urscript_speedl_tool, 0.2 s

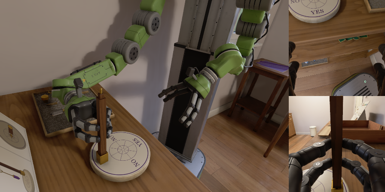R -79 306 347, 64 0 -77, -77 -2 -64, 9, tips 19 -12 146, 18 13 146, -18 12 146, -18 -13 146. L 138 345 537, -65 72 -24, -40 -5 92, 126, tips 18 74 147, 18 -74 147, -18 -74 147, -18 74 147. Camera 430, 5 49 87, 100 -10 0

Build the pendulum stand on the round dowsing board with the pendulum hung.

speedl(in_tool([-0.025, 0.000, 0.000, 0.00, 0.00, 0.00]), a=5) # right
rq_move(255) # right
set_thumb([0.000, 0.000, 0.000]) # right
set_index([0.000, 0.000, 0.000]) # right
set_middle([0.000, 0.000, 0.000]) # right
set_ring([0.000, 0.000, 0.000]) # right
speedl(in_tool([0.000, 0.000, 0.000, 0.00, 0.00, 0.00]), a=5) # left
rq_move(0) # left
set_thumb([0.000, 0.000, 0.000]) # left
set_index([0.000, 0.000, 0.000]) # left
set_middle([0.000, 0.000, 0.000]) # left
set_ring([0.000, 0.000, 0.000]) # left
